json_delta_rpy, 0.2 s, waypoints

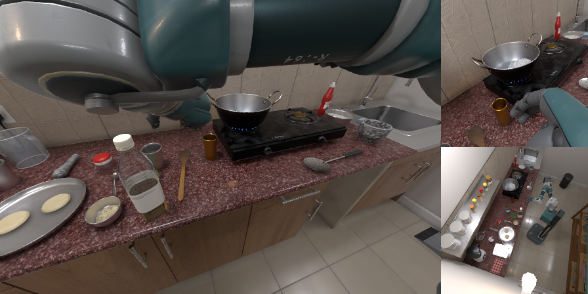R 422 110 1169, 48 50 -72, 71 -70 0, 64, tips 15 9 124, 23 88 125, 6 87 125, -10 41 66, -21 39 59. Base. Head 2 35. Camera 140 2 1295, 82 3 -58, 4 -100 0

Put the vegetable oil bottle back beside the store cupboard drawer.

{"arm": {"position": {"x": -32.0, "y": 46.2, "z": 5.2}, "rotation": {"roll": -1.0, "pitch": 1.3, "yaw": 2.9}, "grip": 0.73, "thumb": {"thumb_x": 0.0, "thumb_y": -4.4, "thumb_z": 0.0}, "index": {"index_x": 0.4, "index_y": 1.0, "index_z": -0.1}, "middle": {"middle_x": 0.0, "middle_y": 1.6, "middle_z": -0.3}, "ring": {"ring_x": 0.0, "ring_y": 0.3, "ring_z": 0.1}, "little": {"little_x": 0.0, "little_y": 0.1, "little_z": 0.5}}, "base": {"forward": -0.1, "left": 0.0, "turn_left": 0.0}}
